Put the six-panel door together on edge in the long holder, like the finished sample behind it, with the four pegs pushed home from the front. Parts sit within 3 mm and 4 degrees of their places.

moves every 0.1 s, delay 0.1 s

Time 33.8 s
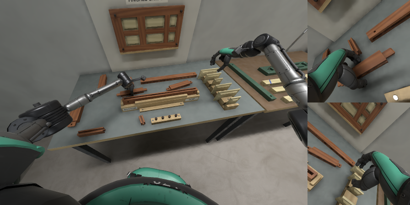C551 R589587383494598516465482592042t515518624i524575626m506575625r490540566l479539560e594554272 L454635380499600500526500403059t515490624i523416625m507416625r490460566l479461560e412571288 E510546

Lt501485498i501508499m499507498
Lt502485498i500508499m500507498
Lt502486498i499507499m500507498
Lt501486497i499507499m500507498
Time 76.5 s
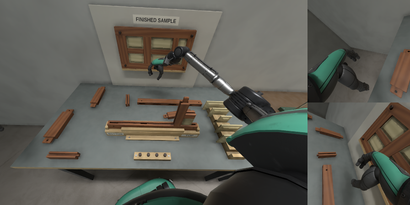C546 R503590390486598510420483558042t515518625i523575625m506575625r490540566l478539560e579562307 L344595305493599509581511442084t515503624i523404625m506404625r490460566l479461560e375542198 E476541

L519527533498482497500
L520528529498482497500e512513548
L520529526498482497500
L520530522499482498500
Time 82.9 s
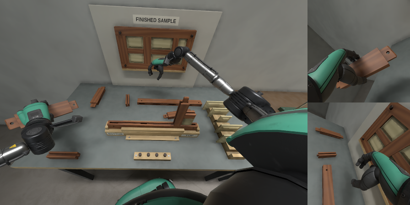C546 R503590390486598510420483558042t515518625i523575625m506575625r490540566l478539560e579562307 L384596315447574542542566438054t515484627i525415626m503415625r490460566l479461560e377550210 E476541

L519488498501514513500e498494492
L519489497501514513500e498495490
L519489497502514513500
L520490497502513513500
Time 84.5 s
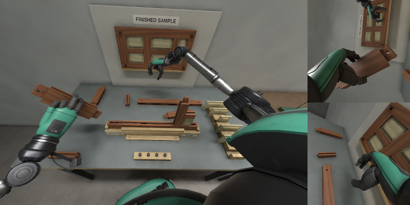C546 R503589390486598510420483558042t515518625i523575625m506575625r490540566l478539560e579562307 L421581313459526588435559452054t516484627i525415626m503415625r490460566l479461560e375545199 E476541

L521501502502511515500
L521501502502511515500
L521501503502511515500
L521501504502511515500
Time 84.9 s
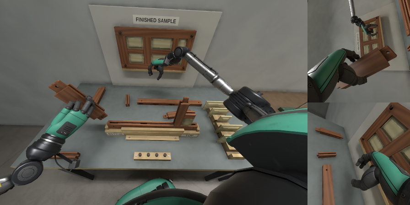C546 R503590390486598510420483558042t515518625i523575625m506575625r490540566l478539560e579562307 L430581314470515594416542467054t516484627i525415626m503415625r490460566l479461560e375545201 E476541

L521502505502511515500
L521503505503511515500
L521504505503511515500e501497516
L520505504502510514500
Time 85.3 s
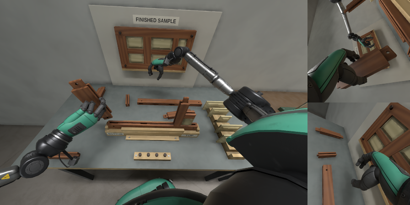C546 R503590390486598510420483558042t515518625i523575625m506575625r490540566l478539560e578562307 L440581316484506599404522483054t516484627i525415626m503415625r490460566l479461560e375545206 E476541

L517505504502509512500
L511509503502506508500
L506511502501503504500
L502507500
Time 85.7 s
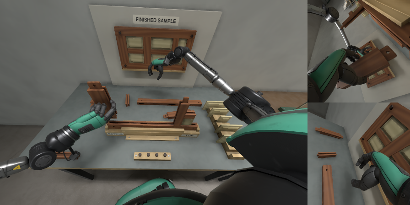C546 R503590390486598510420483558042t515518625i523575625m506575625r490540566l478539560e578562307 L448584318496501600400505496054t516484627i525415626m503415625r490460566l479461560e376545212 E476541

hold
hold
hold
L500502499499500501500
L499505499498501502500
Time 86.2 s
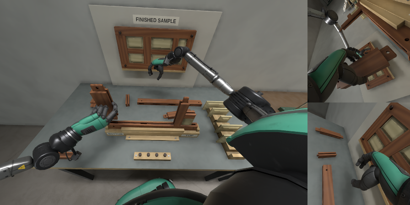C546 R503590390486598510420483558042t515518625i523575625m506575625r490540566l478539560e579562307 L448586318497501600400504497054t516484627i525415626m503415625r490460566l479461560e376545213 E476541

L499506499497501501500
L499505499498500501500
L500504499499500501500
L500502499
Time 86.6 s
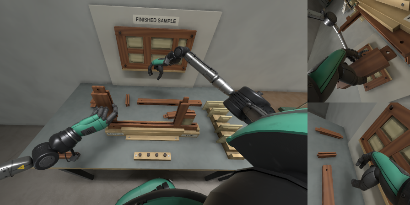C546 R503590390486598510420483558042t515518625i523575625m506575625r490540566l478539560e579562307 L448589318498504600400502498054t516484627i525415626m503415625r490460566l479461560e376545213 E476541

L501504499
L500507499
L500508500
L500508500
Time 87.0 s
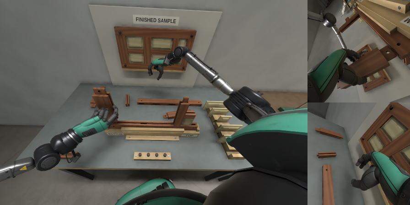C546 R503590390486598510420483558042t515518625i523575625m506575625r490540566l478539560e578562307 L448591318498504600400502498054t516484627i525415626m503415625r490460566l479461560e376546213 E476541

L500505500
hold
hold
L500502499
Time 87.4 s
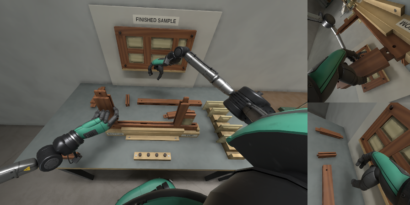C546 R503590390486598510420483558042t515518625i523575625m506575625r490540566l478539560e579562307 L448594318498504600400502498054t516484627i525415626m503415625r490460566l479461560e377547214 E476541

L500505500
L500509500
L500511500
L500509499
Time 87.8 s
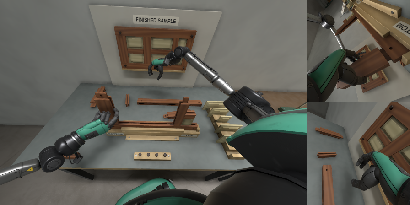C546 R503590390486598510420483558042t515518625i523575625m506575625r490540566l478539560e579562307 L448597318498504600400502498054t516484627i525415626m503415625r490460566l479461560e377548215 E476541

L500506500
L500503500
hold
hold
Rt500494500i500506500m500506500 Lt500492499i500504500m500504499
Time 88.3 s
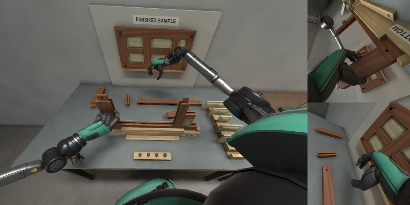C546 R503590390486598510420483558042t515518625i523575625m506575625r490540566l478539560e578562307 L448599318498504600400502498054t516484627i525415626m503415625r490460566l479461560e377549216 E476541

Rt500489500i500511500m500512500 Lt501500500i501500500m501500500
Rt500489500i500510500m500511500 Lt500501500i500499500m500499500
Li500499500m500499500
hold
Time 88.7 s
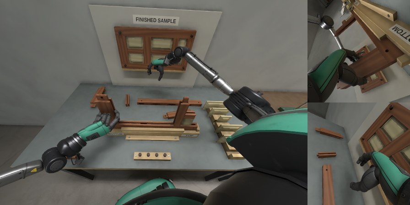C546 R503590390486598510420483558062t515509625i523585625m506585625r490540566l478539560e578562307 L448599318498504600400502498057t516486627i525414626m503414625r490460566l479461560e377549216 E476541

hold
L501500500
Lt501499501
L501500500
L502499500
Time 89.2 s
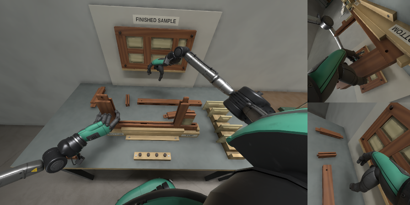C546 R503590390486598510420483558066t515506625i523587625m506587625r490540566l478539560e578562307 L448599318498504600400502498058t516486627i525414626m503414625r490460566l479461560e377549216 E476541

hold
hold
R501500499500499500500 L501500496e499497500
R502501498500497500500 L501500490
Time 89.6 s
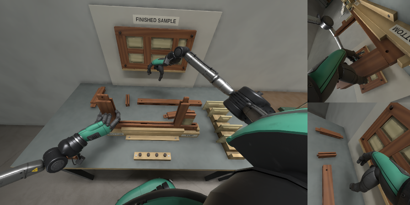C546 R503590390486598510420483558066t515506625i523587625m506587625r490540566l478539560e579562307 L449599318498504600400502498058t516487628i525414626m503414625r490460566l479461560e377549216 E476541

R504503496501493500500 L501500480t500498499
R506505493501488499500 L500500469t500497499
R508507491501485498500 L495496466500496500500
R508508490501483499500 L488489472500490499500t499504499i500496500m501497500
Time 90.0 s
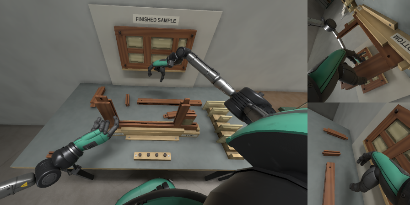C546 R505591388486599509413483546066t515506625i523587625m506587625r490540566l478539560e579563307 L449599307497504600400502497056t516484627i525414626m503414625r490460566l479461560e376548210 E476541

R509510490501482499500 L482484483500486497500t499511499i499494500m502493500
R509510490501481499500 L478481494499483496500t499513498i499494499m502493500
R510510490501481498500 L475481501499482496500m502496500
R509509490501482498500 L474482502498482495500t500505499
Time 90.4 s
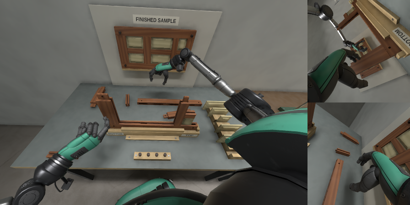C546 R509596384485599507404484521066t515506625i523587625m506587625r490540566l478539560e579564307 L440592302476506597403506475073t515495625i524408626m505407625r490460566l479461560e375547198 E476541

R509509490501482498500 L475484502497483493500t500503499
R509509490501481499500 L477488504496484490500
R509510490501481499500 L479493507495486488500t500502500
R509510490501482498500 L484499510494488487500e499496510
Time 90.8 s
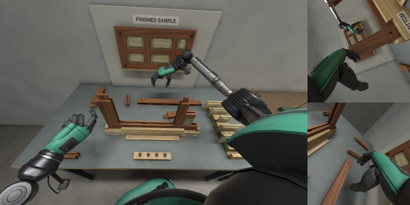C546 R513600379486599504401486493066t515506625i523587625m506587625r490540566l478539560e577564307 L428586303454515587414515452078t515499624i524407625m506407625r490460566l479461560e375545194 E476541

R509509490501482498500 L487502513494488487500
R509509490501481498500 L489504514494488487500
R509510490500481498500 L490506514493488487500
R509510490500482498500 L490505515493487487500
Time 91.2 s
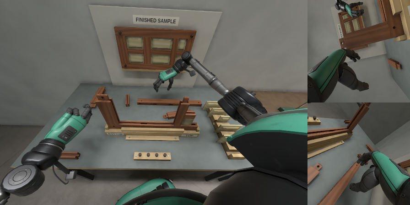C546 R517604374487599502407489466066t515506625i523587625m506587625r490540566l478539560e574563309 L422589308444533576428525436079t515500625i524407625m506407625r490460566l479461560e375544199 E476541

R509509490501482498500 L490502516493487487500
R509510490501482498500 L489500516493488487500
R509509490501481498500 L487496517493488487500
R509509489501481499500 L485492518493488487500
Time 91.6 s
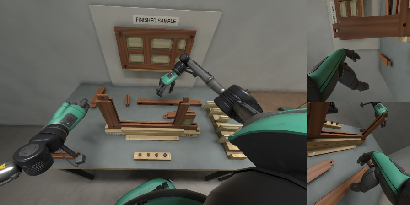C546 R521609370490599500419492441066t515506625i523587625m506587625r490540566l478539560e571563310 L417590314439552560447530421079t515500625i524407625m506407625r490460566l479461560e375545208 E476541

R509509489501482498500 L484487520492489487500
R509510490501482498500 L483482521492489487500e501484516
R509509490501481498500 L483482523492491486500
R509509490501481498500 L486485525492493485500
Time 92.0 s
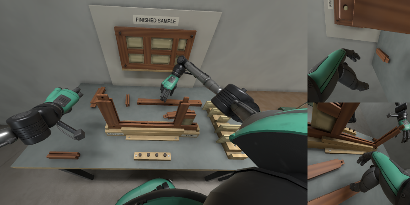C546 R525613366492600499439494421066t515506625i523587625m506587625r490540566l478539560e568563311 L409585323442570543467528410079t515500625i524407625m506407625r490460566l479461560e376540215 E476541

R509510489501482498500 L489489527492494484500
R509510489501482498500e502499500 L491493528493496482500
R509509489501482499500e505495502 L493496528494498482500
R509508490501482499500e505494501 L495499528494499482500
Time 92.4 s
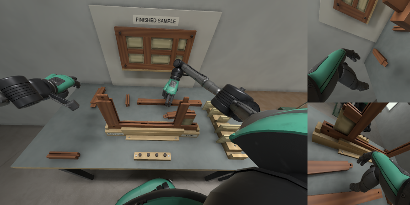C546 R528617361495600499460497408066t515506625i523587625m506587625r490540566l478539560e568563311 L405582333456584531480524405079t515500625i524407625m506407625r490460566l479461560e377536222 E476541

R509509490501482498500e504494501 L496500529495499482500
R509510489501482498500e505495502 L497502529495499481500
R509510489500481498500e505495501 L497504527495500482500
R509509490500481498500e505496499 L498504525496500484500
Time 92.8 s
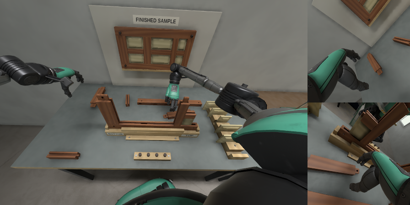C546 R533621356497600499490499401066t515506625i523587625m506587625r490540566l478539560e571560312 L404583347484596521489519403079t515500625i524407625m506407625r490460566l479461560e381534231 E476541

R508508490501483499500 L498503521498500487500
R508508490501484499500 L499502513499500491500
R507507492501487499500e505497499 L500501506499500495500
R505504495500492499500e504494501 L500500502500500498500
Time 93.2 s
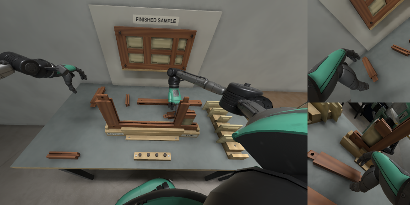C546 R537625352499600500516500401066t515506625i523587625m506587625r490540566l478539560e573559311 L404584354500598517492517402079t515500625i524407625m506407625r490460566l479461560e385536239 E476541

R502502497500496499500e502496501
hold
hold
hold
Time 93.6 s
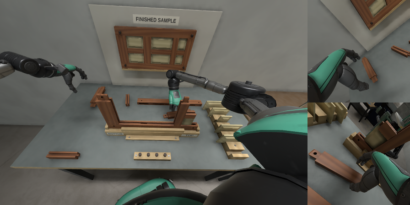C546 R538626351500600500521500402066t515506625i523587625m506587625r490540566l478539560e575558311 L404584355501598518492518402079t515500625i524407625m506407625r490460566l479461560e385537239 E476541

hold
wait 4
R500506500
R501513500
R501519499500499500500
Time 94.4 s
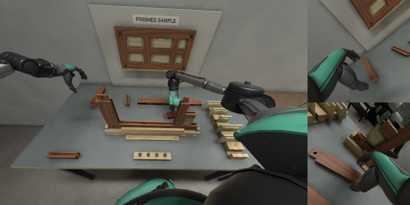C546 R538628351500600500521500402066t515506625i523587625m506587625r490540566l478539560e574558311 L404584355501598518492518402079t515500625i524407625m506407625r490460566l479461560e385537239 E476541

R500521499
R500519499
R500515500
R501508500
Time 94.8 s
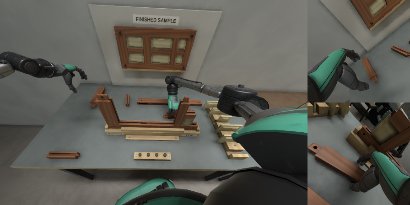C546 R538635351500600500522500403066t515506625i523587625m506587625r490540566l478539560e572561311 L404584355501598518492518402079t515500625i524407625m506407625r490460566l479461560e385537239 E476541

hold
hold
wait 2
Rt501507500i498492500m498493500
Rt502522500i499493501m497493502
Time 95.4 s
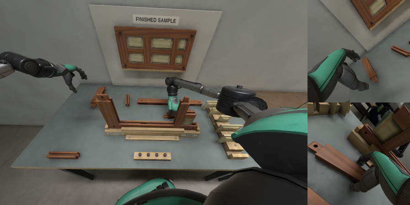C546 R538637351500600500522500403066t515506625i523586625m506587625r490540566l478539560e571562311 L404584355501598518492518402079t515500625i524407625m506407625r490460566l479461560e385537239 E476541

Ri500491500m497491500
Rt502524497i501488499m499488498
Rt503524495i500488498m500488497
Rt502522495i500488498m501489497
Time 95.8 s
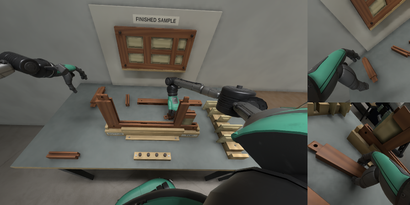C546 R538637351500600500522500403036t517526625i523576626m503577625r490540566l478539560e571562311 L404584355501598518492518402079t515500625i524407625m506407625r490460566l479461560e385537239 E476541

Rt500523495i500488498m501489497
Rt499523495
Rt497523494
Rt497524494
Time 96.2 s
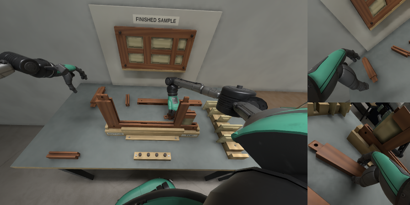C546 R538637351500600500522500403035t518526626i524576625m504576625r490540566l478539560e571562311 L404584355501598518492518402079t515500625i524407625m506407625r490460566l479461560e385537239 E476541

hold
hold
R500495499
R500487499
R500474500
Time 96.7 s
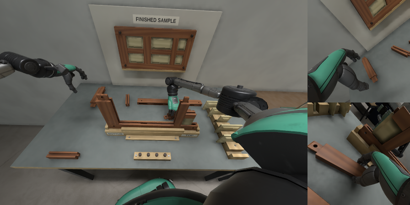C546 R538637351500600500522500402035t516527626i524576625m504577625r490540566l478539560e571562311 L404584355501598518492518402079t515500625i524407625m506407625r490460566l479461560e385537239 E476541

R501463500
R500455500e512479502
R500450500e512470504
R501448500e510465505
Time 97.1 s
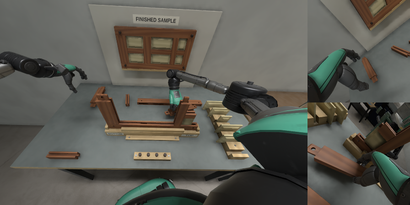C546 R538625351500600500522500403035t514526626i524575625m504577625r490540566l478539560e576556311 L404584355501598518492518402079t515500625i524407625m506407625r490460566l479461560e385537239 E476541

R501448499e508466504
R501448499e506468502
R500448499e504462501
R501448500e501454501
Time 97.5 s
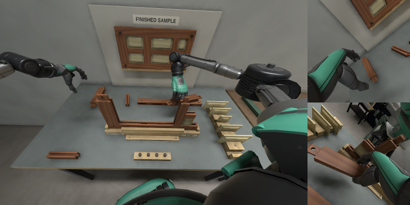C546 R538603351500600500522500402035t514526626i524575625m504577625r490540566l478539560e580542312 L404585355501598517492518402079t515500625i524407625m506407625r490460566l479461560e385537239 E476541

R501448500e498451499
R500451500e495455497 Le500499501
R500456500e493460496
R501470499500500499500e494472496
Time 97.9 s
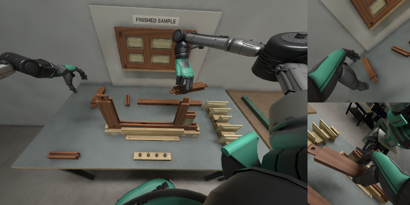C546 R538578351499600500522500402035t514526626i524575625m504577625r490540566l478539560e580522312 L404584355501598518492518402079t515500625i524407625m506407625r490460566l479461560e385537239 E476541

R500480500e494479497
R500491500
hold
hold
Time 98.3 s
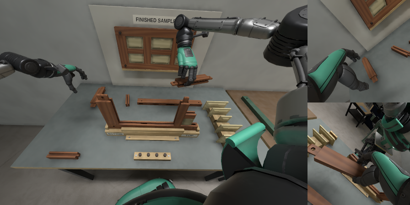C546 R538569351500600500522500402035t514526626i524575625m504577625r490540566l478539560e578513310 L404585355501598518492518402079t515500625i524407625m506407625r490460566l479461560e385536239 E476541

hold
R500499500
B498498494
B496494483
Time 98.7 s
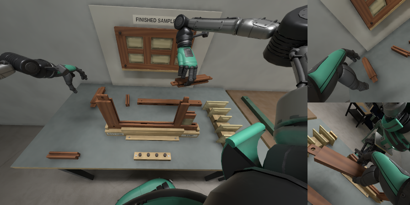C546 R538569351500600500522500402035t514526626i524575625m504577625r490540566l478539560e578513310 L404585355501598517492518402079t515500625i524407625m506407625r490460566l479461560e385537239 E476541

B493490471
B490486460
B487482449
B484480440
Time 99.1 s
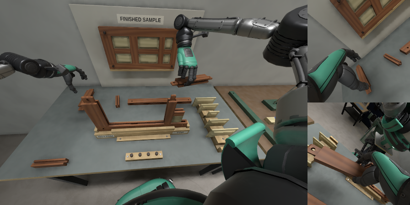C546 R538569351500600500522500402035t514526626i524575625m504577625r490540566l478539560e575513312 L404585355502598518492518402079t515500625i524407625m506407625r490460566l479461560e384536237 E476541

B482478434
B481476428
B480475424
B480474422
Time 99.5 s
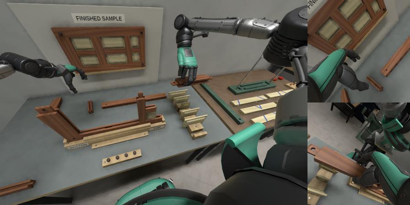C546 R538569351500600500522500402035t514526626i524575625m504577625r490540566l478539560e574513313 L404585355501598517492518402079t515500625i524407625m506407625r490460566l479461560e383537236 E476541

B480474423
B480475425
B481476429
B483478435
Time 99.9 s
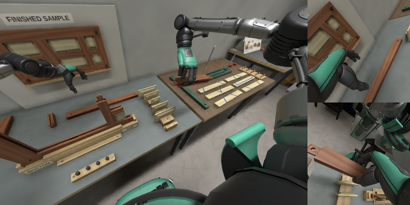C546 R538569351500600500522500402035t514526626i524575625m504577625r490540566l478539560e573513312 L404585355501598517492517402079t515500625i524407625m506407625r490460566l479461560e382536236 E476541

B485481443
B488484453
B491487463
B494491474
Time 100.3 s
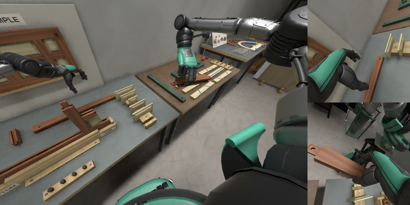C546 R538569351500600500522500402035t514526626i524575625m504577625r490540566l478539560e575513311 L404585355501598517492517402079t515500625i524407625m506407625r490460566l479461560e383536238 E476541

B497495486
hold
hold
hold
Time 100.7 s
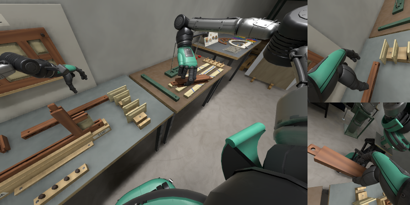C546 R538569351500600500522500402035t514526626i524575625m504577625r490540566l478539560e578513310 L404585355501598517492517402079t515500625i524407625m506407625r490460566l479461560e385536240 E476541

hold
hold
E502500
E518500
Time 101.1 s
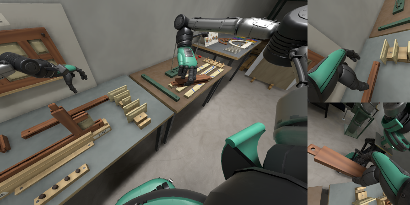C546 R538569351500600500522500402035t514526626i524575625m504577625r490540566l478539560e578513310 L404585355501598518492518402079t515500625i524407625m506407625r490460566l479461560e385537240 E476541

E547500
E581500
E608500
E619500
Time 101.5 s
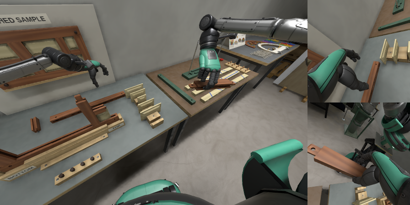C546 R564569339500600500501500400035t514526626i524575625m504577625r490540566l478539560e595513291 L434585372505598517471518406079t515500625i524407625m506407625r490460566l479461560e391536263 E489541

E613500
E589500
E554500
hold
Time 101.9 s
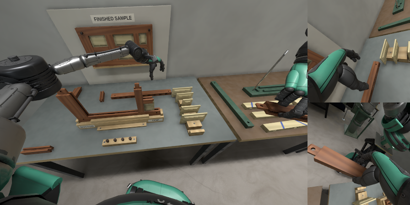C546 R605569302500600500460500408035t514526626i524575625m504577625r490540566l478539560e613512246 L500584385512598513435518426079t515500625i524407625m506407625r490460566l479461560e416536304 E513541

hold
hold
hold
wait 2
R502502503502501499500
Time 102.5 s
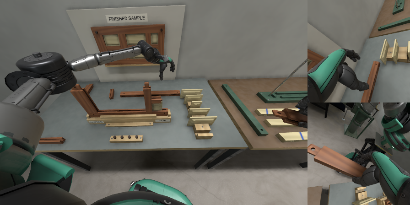C546 R612569292500600500452500412035t514526626i524575625m504577625r490540566l478539560e614512235 L514584384513598512429518432079t515500625i524407625m506407625r490460566l479461560e423536311 E518541

R505506508504502497500
R510513516507504495500
R513518523510506493500
R514522526513508492500
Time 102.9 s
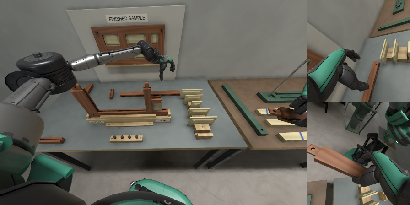C546 R615573298505600508448509415035t514526626i524575625m504577625r490540566l478539560e614513236 L514584384513598512429518432079t515500625i524407625m506407625r490460566l479461560e423536311 E518541

R512524527515509491500e500502502
R508524525515510491500e502505499
R503523523515510492500e506513494
R495523518516510494500e508512490
